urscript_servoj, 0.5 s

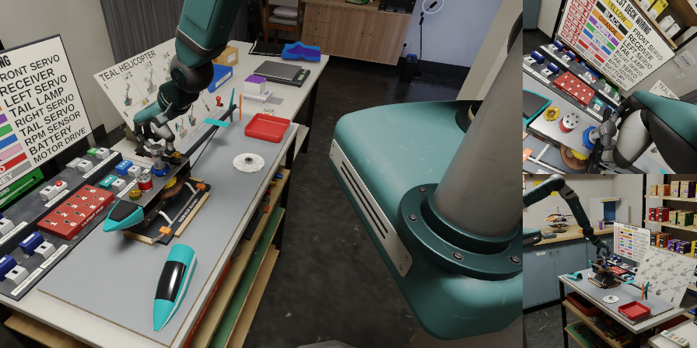R joints -51 54 101 -12 0, 425 468 188, 0 0 -100, 64 77 -1, 12, tips 17 27 106, 17 65 108, 6 44 72. Torso joints 873. Base. Camera -188 359 604, 76 -17 -63, -18 -98 5
servoj([-0.8817, 0.9496, 1.7599, -0.2091, -0.0010])
rq_move(222)
set_thumb([0.017, 0.027, 0.106])
set_index([0.017, 0.065, 0.108])
set_middle([0.006, 0.044, 0.072])
set_torso([0.873])
set_base([0.000, 0.000, 0.0000])

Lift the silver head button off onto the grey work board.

servoj([-0.9480, 0.8938, 1.7785, -0.1737, 0.0023])
rq_move(255)
set_thumb([0.017, 0.033, 0.104])
set_index([0.018, 0.059, 0.105])
set_middle([0.006, 0.044, 0.067])
set_base([0.000, 0.000, -0.0006])
